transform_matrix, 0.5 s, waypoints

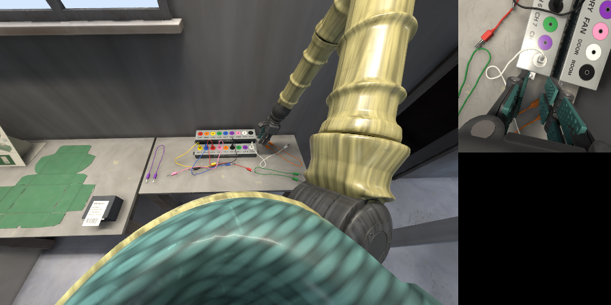R 531 -523 127, 12 20 -97, 87 -49 0, 28. Base. Head -30 54. Camera 111 -43 836, 50 -29 -81, -51 -86 0
matrix: 0.474 0.873 0.117 0.531 0.849 -0.488 0.201 -0.523 0.232 0.004 -0.973 0.127; gripper: 0.028
base: 0.000 0.000 0.000
head: -0.532 0.950

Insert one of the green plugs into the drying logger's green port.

matrix: 0.563 0.809 -0.171 0.434 0.796 -0.586 -0.153 -0.544 -0.224 -0.050 -0.973 0.150; gripper: 0.080
head: -0.529 0.948
